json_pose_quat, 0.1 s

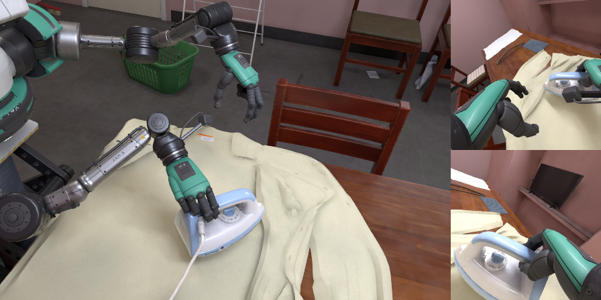R 676 -78 153, 35 -7 -94, 63 -72 28, 7, tips 14 33 123, 23 58 125, 6 53 123, -11 43 56, -22 41 51. L 665 141 285, -12 -18 -98, -97 21 8, 69, tips 15 -5 125, 24 -89 126, 6 -89 125, -10 -40 66, -21 -39 60. Camera 833 -632 840, -17 74 -65, 96 27 5
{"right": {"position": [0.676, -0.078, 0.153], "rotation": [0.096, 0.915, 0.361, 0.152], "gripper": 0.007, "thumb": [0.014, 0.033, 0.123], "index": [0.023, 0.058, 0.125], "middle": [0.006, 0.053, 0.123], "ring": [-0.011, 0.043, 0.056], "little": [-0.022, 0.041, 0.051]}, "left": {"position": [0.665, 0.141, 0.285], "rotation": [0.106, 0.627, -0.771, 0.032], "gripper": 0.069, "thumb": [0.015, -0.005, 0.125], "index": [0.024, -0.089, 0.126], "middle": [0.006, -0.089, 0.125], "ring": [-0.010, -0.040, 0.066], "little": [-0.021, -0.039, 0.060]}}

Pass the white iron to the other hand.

{"right": {"position": [0.675, -0.075, 0.178], "rotation": [0.092, 0.884, 0.427, 0.169], "gripper": 0.000, "thumb": [0.017, 0.053, 0.116], "index": [0.020, 0.042, 0.119], "middle": [0.006, 0.048, 0.121], "little": [-0.021, 0.041, 0.051]}, "left": {"position": [0.664, 0.112, 0.284], "rotation": [0.105, 0.627, -0.771, 0.033], "middle": [0.007, -0.090, 0.125], "ring": [-0.010, -0.040, 0.067]}}
